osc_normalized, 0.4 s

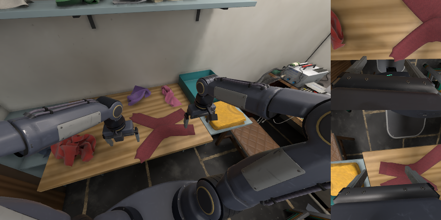R 352 -273 940, 0 0 -100, 0 100 0, 110. L 366 81 912, 0 0 -100, -10 -100 0, 110. Base. Camera 49 -23 1423, 65 -19 -73, -28 -96 0

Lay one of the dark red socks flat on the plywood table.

[0.000, 0.000, 0.000, 0.000, 0.000, 0.000, -1.00, -0.049, 0.019, -0.001, -0.013, 0.004, -0.014, -1.00, 0.054, -0.034, 0.008]
